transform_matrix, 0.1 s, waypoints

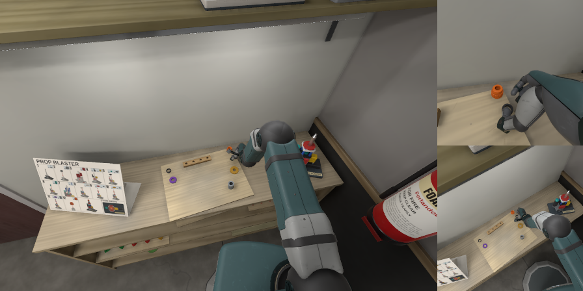R 668 224 39, 14 48 -87, 96 -28 0, 20, tips 16 22 106, 17 72 108, 6 43 74. Base. Head 11 51. Camera 15 187 927, 61 12 -78, 19 -98 0
matrix: 0.245 0.959 0.141 0.668 0.830 -0.283 0.480 0.224 0.501 -0.001 -0.866 0.039; gripper: 0.020; thumb: 0.016 0.022 0.106; index: 0.017 0.072 0.108; middle: 0.006 0.043 0.074
base: 0.000 0.000 0.000
head: 0.189 0.895

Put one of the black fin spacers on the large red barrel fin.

matrix: 0.246 0.959 0.142 0.667 0.830 -0.284 0.480 0.224 0.500 0.000 -0.866 0.025; gripper: 0.021; thumb: 0.016 0.022 0.107; index: 0.016 0.072 0.108; middle: 0.006 0.043 0.073
base: 0.000 0.000 -0.001
head: 0.178 0.893
